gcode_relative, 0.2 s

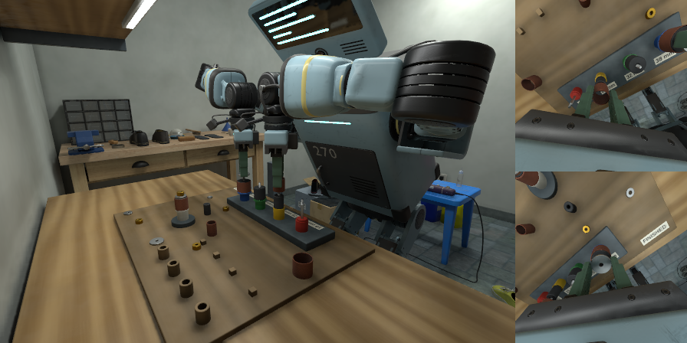R 401 -102 120, 0 -1 -100, -46 -89 1, 35. L 401 58 128, 0 0 -100, -71 -70 0, 28. Base. Camera 780 526 308, -55 -80 -25, -82 57 -3

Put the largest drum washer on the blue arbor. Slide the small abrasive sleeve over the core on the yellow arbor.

T1 G91 G1 X0.7 Y0.0 Z-8.7 A0.0 B0.0 C0.0 S29.2
T2 G91 G1 X0.4 Y0.1 Z-10.8 A0.0 B0.0 C0.0 S23.8
